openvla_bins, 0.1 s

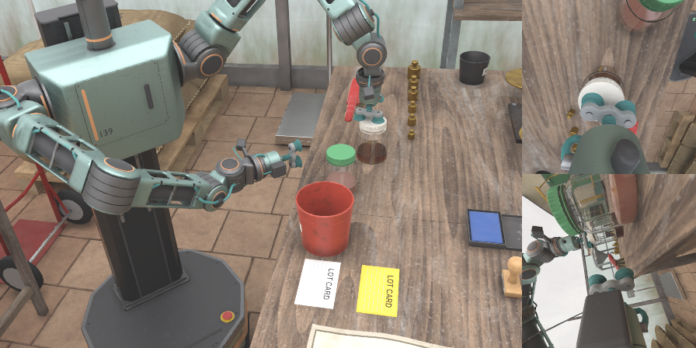R 96 -52 1419, 89 -29 34, 5 82 57, 40. L 275 -136 1436, 8 82 57, -89 -19 40, 0. Camera 1711, -8 -81 -58

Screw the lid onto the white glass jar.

128 128 128 128 128 128 255 127 126 126 128 128 128 0
